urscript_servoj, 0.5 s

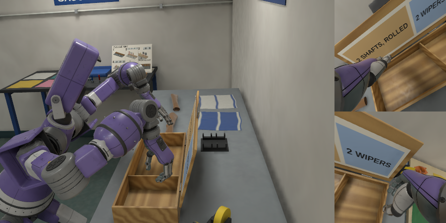R joints 139 50 -83 101 -86 104 -108, 486 -196 1072, -40 15 -91, 85 -31 -42, 34, tips 15 23 124, 21 71 126, 4 71 126, -13 72 121. L joints 152 61 -90 122 102 -97 62, 405 198 1083, -34 1 -94, -94 -1 34, 30, tips 55 -104 75, 27 -143 97, 4 -154 102, -17 -145 98. Torso joints 363. Base. Camera 634 -1065 1628, -10 92 -37, 99 8 -6
servoj([2.4346, 0.8693, -1.4566, 1.7709, -1.4935, 1.8121, -1.8898]) # right
rq_move(166) # right
set_thumb([0.015, 0.023, 0.124]) # right
set_index([0.021, 0.071, 0.126]) # right
set_middle([0.004, 0.071, 0.126]) # right
set_ring([-0.013, 0.072, 0.121]) # right
servoj([2.6606, 1.0562, -1.5770, 2.1246, 1.7775, -1.6902, 1.0787]) # left
rq_move(175) # left
set_thumb([0.055, -0.104, 0.075]) # left
set_index([0.027, -0.143, 0.097]) # left
set_middle([0.004, -0.154, 0.102]) # left
set_ring([-0.017, -0.145, 0.098]) # left
set_torso([0.363])
set_base([0.000, 0.000, 0.0000])

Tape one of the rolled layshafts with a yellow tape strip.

servoj([2.4350, 0.8691, -1.4564, 1.7718, -1.4930, 1.8124, -1.8886]) # right
rq_move(165) # right
set_thumb([0.015, 0.022, 0.124]) # right
set_ring([-0.013, 0.071, 0.121]) # right
servoj([2.6609, 1.0573, -1.5767, 2.1255, 1.7777, -1.6905, 1.0784]) # left
set_index([0.027, -0.143, 0.096]) # left
set_base([0.009, -0.055, 0.0018])
